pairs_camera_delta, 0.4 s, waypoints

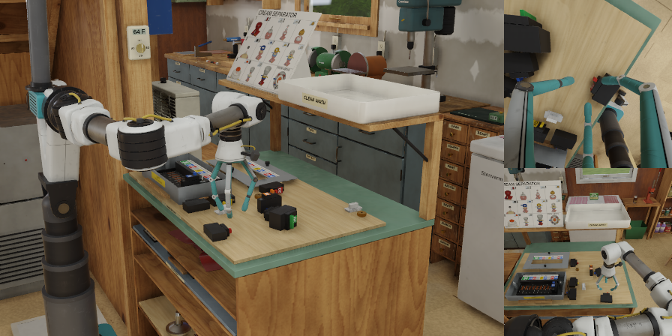R -56 116 1669, 1 95 30, -91 13 -39, 59, tips 0 -36 199, 31 18 199, -31 18 199. Base. Camera 1558, -1 -95 -30

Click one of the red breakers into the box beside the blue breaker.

position x=+4 y=+34 z=+9 rotation rx=+0.0 ry=+0.1 rz=-0.4 grip=-1 thumb thumb_x=+0 thumb_y=+1 thumb_z=+0 index index_x=+0 index_y=+0 index_z=+0 middle middle_x=+1 middle_y=+0 middle_z=+0 | base forward=+0 left=+0 turn_left=+0.0
